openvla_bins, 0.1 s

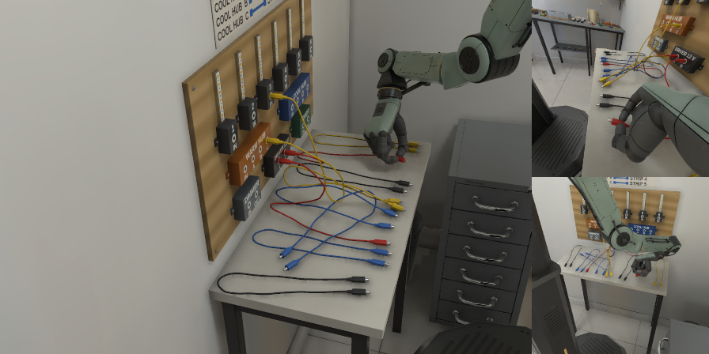R 344 -41 1449, 36 90 24, -73 43 -53, 0, tips 22 44 128, 24 69 130, 8 54 75, -13 52 67. Base. Camera 780, -6 -85 -53

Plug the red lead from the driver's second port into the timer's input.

128 128 128 128 128 128 0 128 128 128 127 129 128 128 128 128 128 128 128 128 128 128
